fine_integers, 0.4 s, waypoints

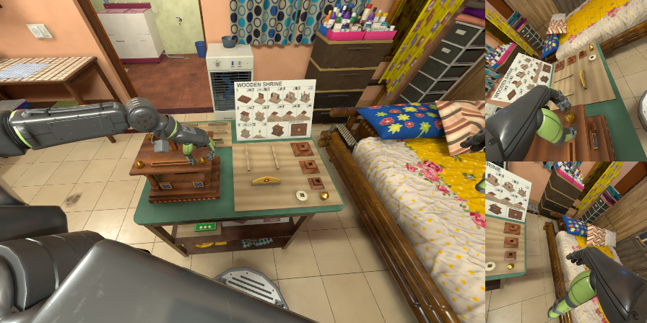R 409 -320 1182, 0 0 -100, 96 -26 -1, 96, tips 15 -12 123, 21 106 124, 4 106 125, -13 107 122, -28 104 102. L 406 271 985, -1 0 -100, -70 72 1, 37, tips 15 -21 124, 24 -73 125, 7 -73 125, -10 -40 66, -21 -39 59. Base. Head 18 50. Camera 95 24 1417, 61 20 -77, 31 -95 0
40945,-32049,118220,-24940,-19025,33,9600,1494,-1204,12306,2111,10566,12423,395,10634,12532,-1255,10670,12162,-2815,10437,10222,40614,27098,98508,11763,-29024,-114,3704,1491,-2085,12438,2378,-7259,12500,672,-7320,12549,-978,-4012,6592,-2105,-3937,5945,0,0,0,3144,8742

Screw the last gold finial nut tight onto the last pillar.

40936,-32125,118215,-24824,-19171,84,9600,1494,-1201,12307,2113,10563,12424,394,10632,12533,-1255,10667,12163,-2815,10435,10223,40566,27080,98566,19766,-24294,-4,3691,1503,-2009,12442,2376,-7302,12500,673,-7302,12543,-982,-3927,6544,-2081,-3934,5948,2,-10,-5,3141,8733
